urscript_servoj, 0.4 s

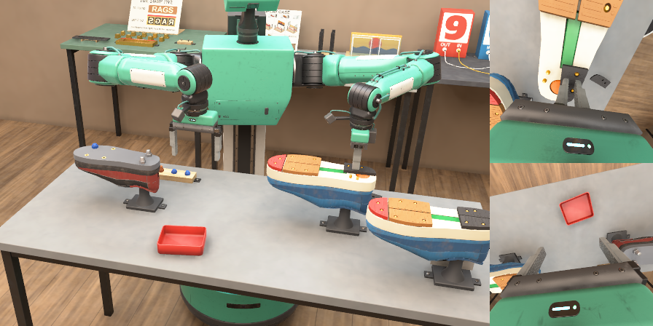R joints 108 30 -95 82 -76 96 -114, 653 -154 282, 0 -1 -100, -24 -97 0, 110. L joints 111 54 -106 103 102 -89 -57, 575 310 212, -1 0 -100, -97 23 1, 12. Torso joints 560. Base. Camera 1942 -64 907, -89 3 -45, 2 100 2
servoj([1.8792, 0.5250, -1.6520, 1.4398, -1.3251, 1.6784, -1.9833]) # right
rq_move(1) # right
servoj([1.9401, 0.9481, -1.8467, 1.7921, 1.7839, -1.5589, -0.9932]) # left
rq_move(226) # left
set_torso([0.560])
set_base([0.000, 0.000, 0.0000])

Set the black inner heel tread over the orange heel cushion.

servoj([1.8818, 0.5283, -1.6510, 1.4482, -1.3245, 1.6784, -1.9780]) # right
rq_move(0) # right
servoj([1.9938, 0.9528, -1.8466, 1.7913, 1.8201, -1.5947, -0.9813]) # left
rq_move(225) # left
set_torso([0.561])
set_base([0.000, 0.000, 0.0001])
